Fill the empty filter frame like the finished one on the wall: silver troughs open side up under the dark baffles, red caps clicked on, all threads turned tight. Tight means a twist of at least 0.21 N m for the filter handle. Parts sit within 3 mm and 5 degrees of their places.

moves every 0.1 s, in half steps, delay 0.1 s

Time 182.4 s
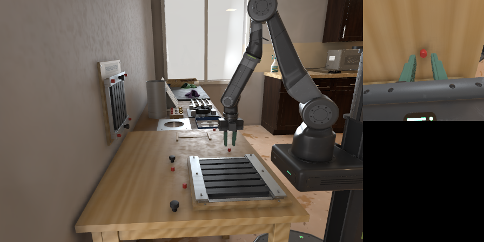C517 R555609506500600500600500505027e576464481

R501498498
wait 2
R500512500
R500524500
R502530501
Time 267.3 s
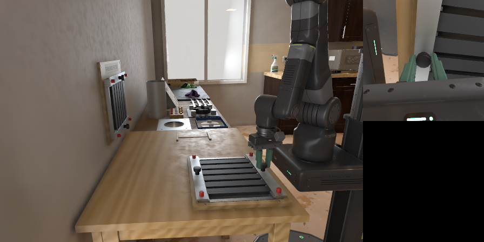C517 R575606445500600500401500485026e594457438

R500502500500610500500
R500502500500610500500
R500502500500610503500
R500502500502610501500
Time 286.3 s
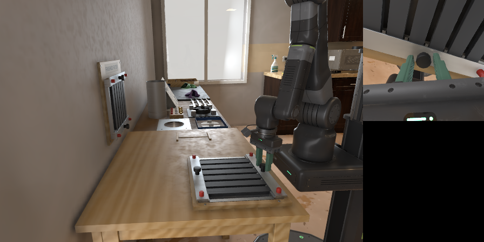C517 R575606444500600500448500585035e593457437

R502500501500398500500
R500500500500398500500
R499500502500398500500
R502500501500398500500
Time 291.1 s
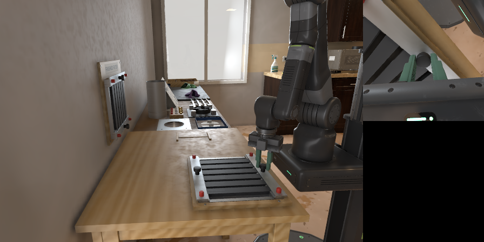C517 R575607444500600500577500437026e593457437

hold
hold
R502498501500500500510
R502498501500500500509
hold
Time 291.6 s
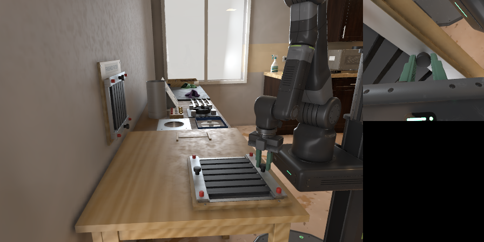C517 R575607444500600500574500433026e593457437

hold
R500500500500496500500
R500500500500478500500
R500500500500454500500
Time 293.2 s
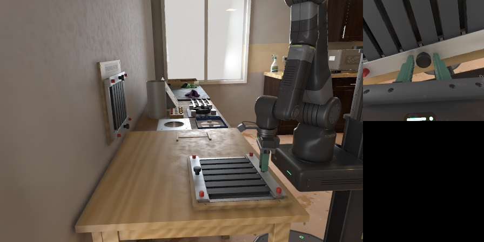C517 R575607444500600500505500600035e593457437

R502498501500394500500
R502498501500396500500
R500500500500396500500
R499500502500394500500
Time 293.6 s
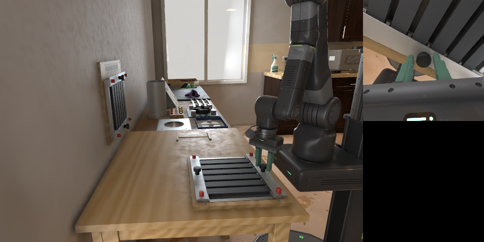C517 R575606444500600500431500573035e593457437

R499500502500394500500
R502500501500396500500
R502500501500396500500
R502498501500394500500
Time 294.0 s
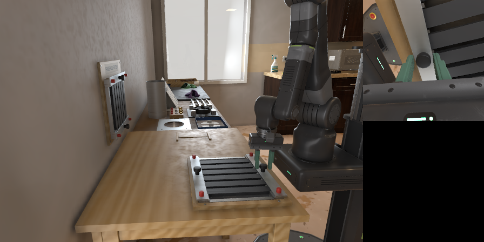C517 R575607444500600500400500501035e593457437

R500498500500394500500
R500500500500394500500
R500500500500394500500
R502500501500396500500
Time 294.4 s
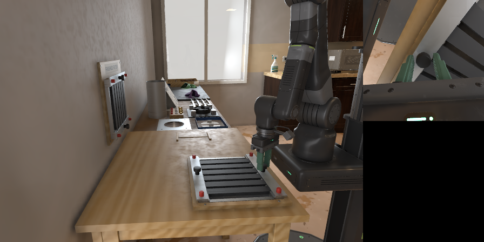C517 R575606444500600500431500428035e593457437

R502500501500396500500
R502500501500398500465
R500500500500416500500
R500500500500442500500
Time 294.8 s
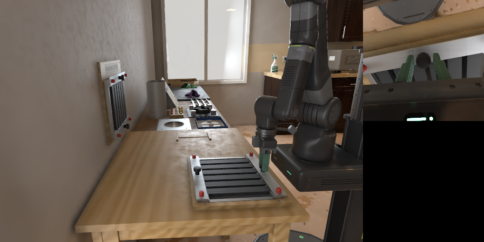C517 R575607444500600500501500400035e593457437

R499498502500470500500
R500498500500494500500
R500498500500522500500
R500498500499548502500
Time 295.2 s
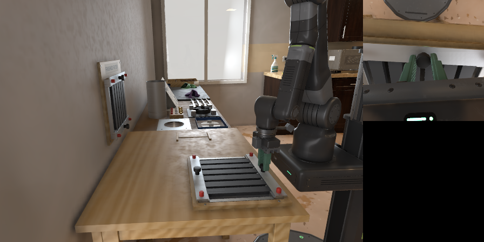C517 R575607444500600500518500402026e593457437

R500498500500576500500
R500498500500598500500
R499498502500608500500
R499498502502608501500
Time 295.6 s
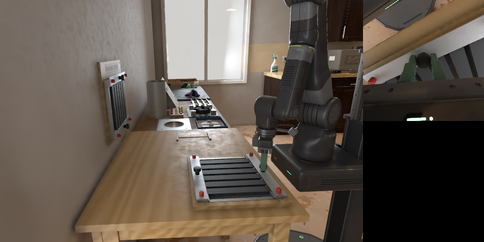C517 R575607444500600500456500410026e593457437

R499498502502608501500
R502498501500610500500
R502498501500610500500
R502498501500608500500
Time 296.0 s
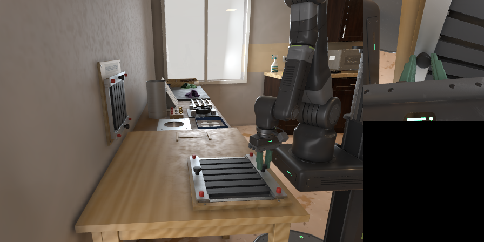C517 R575607444500600500404500472026e593458437

R502498501500608500500
R502498501500610500500
R502498501500610500500
R502498501502610501500
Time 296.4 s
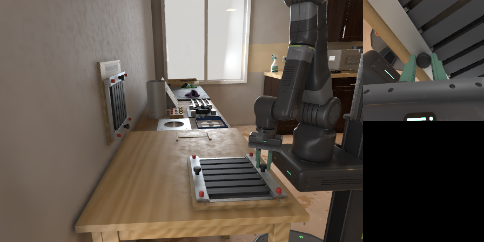C517 R575607444500600500414500552026e592458437

R502498501502610501500
R502498501500612500500
R500498500499612502500
R500498500499608502500
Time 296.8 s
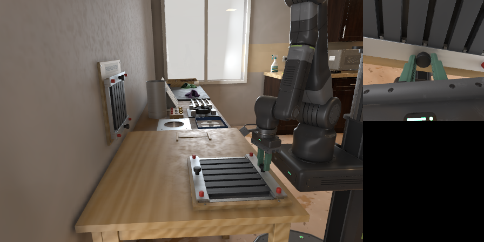C517 R575607444500600500480500598027e593457437

R502500501500588500500
R500500500500564500500
R499500502500536500500
hold
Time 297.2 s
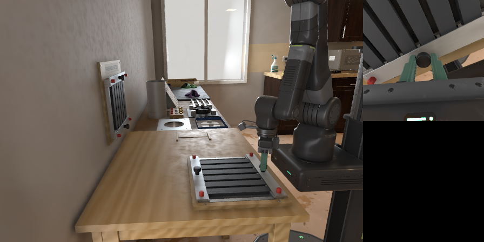C517 R575606444500600501536499593026e593457437

hold
hold
hold
R502500501500522500500
R502500501500544500500
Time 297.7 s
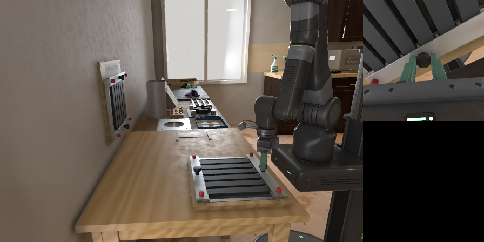C517 R575606444500600501540500592026e593457437

R502500501499568502500
R499500502499582502500
R502500501500572500500
R502500501500554500500
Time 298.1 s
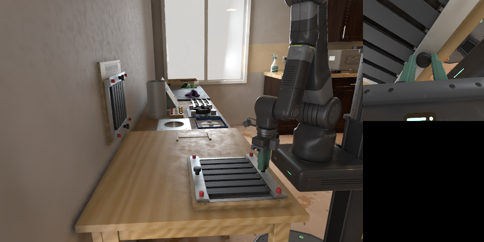C517 R575606444500600500579500561027e593457437

R502500501500532500500
hold
R500500503
hold
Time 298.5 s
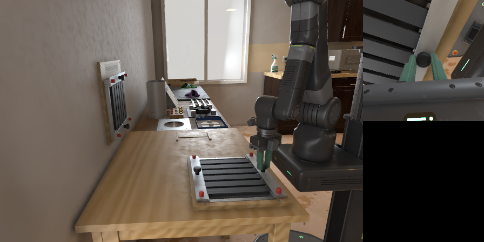C517 R575606444500600500589500545026e593457437

R500500503500500500512
hold
R502498501
hold
hold
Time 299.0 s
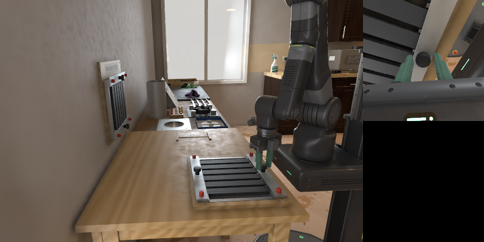C517 R575606444500600500589500545038e593457437

hold
hold
R502500501
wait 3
R500500500500498500462
hold
hold
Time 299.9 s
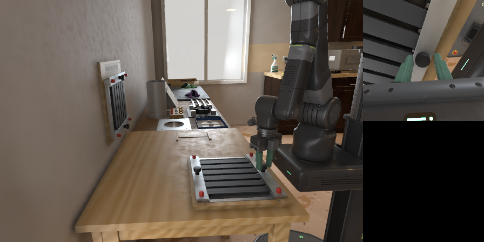C517 R575606444500600500589500546038e593457437

hold
hold
hold
R502500501500510500500
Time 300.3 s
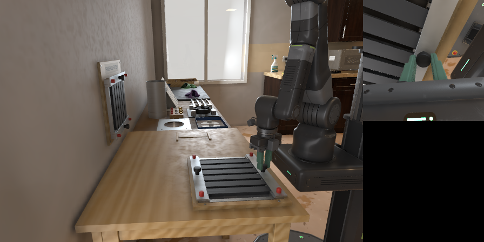C517 R575606444500600500589500546026e593457437

R502500501500528500500
R502500501500548500500
R502500501500570500500
R502500504500572500500
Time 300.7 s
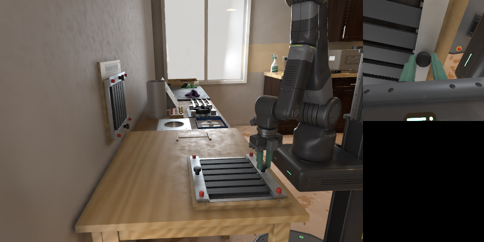C517 R575606444500600500596500529027e593457437

R502500504500558500500
R503500503500540500500
hold
hold
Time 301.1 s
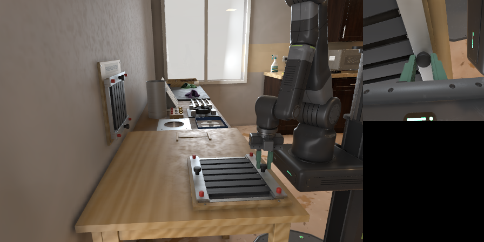C517 R575606444499600500599501487026e593457437

hold
R503498503500500500518
hold
R503490503
R503476503
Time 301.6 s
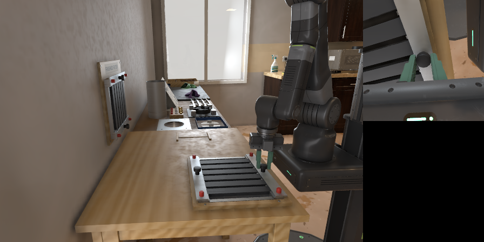C517 R575606444499600500599501486034e593457437

R500456500
R500440500
R502424501
R500414500
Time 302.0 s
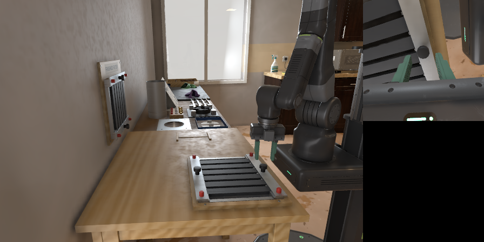C517 R575595444499600500599501486044e607452447

R501420498
R501432498
R500454500
R500472500
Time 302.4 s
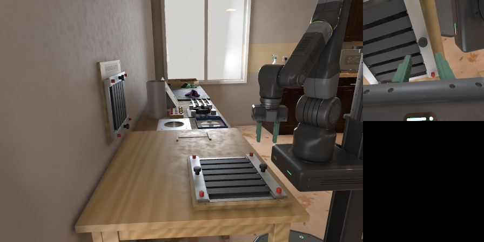C517 R576579444499600500599501486044e630448463

R498488499
hold
hold
hold
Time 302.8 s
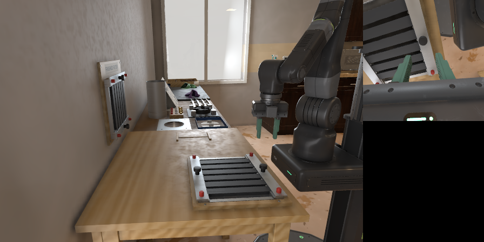C517 R575576444499600500599501486044e633449466

hold
hold
hold
R497502500
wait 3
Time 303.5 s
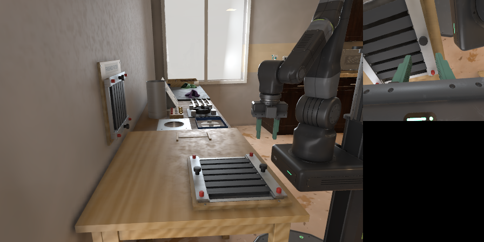C517 R575577444499600500599501486044e633449465

hold
hold
hold
hold
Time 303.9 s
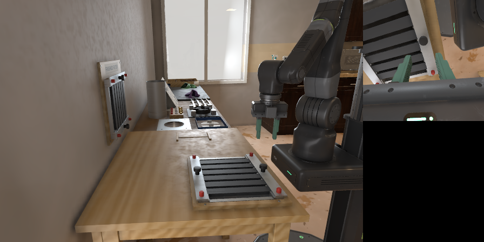C517 R575577444499600500599501486044e633449465

hold
hold
hold
hold
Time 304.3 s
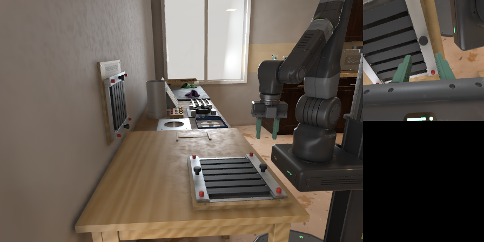C517 R575577444499600500599501486044e633449465

done
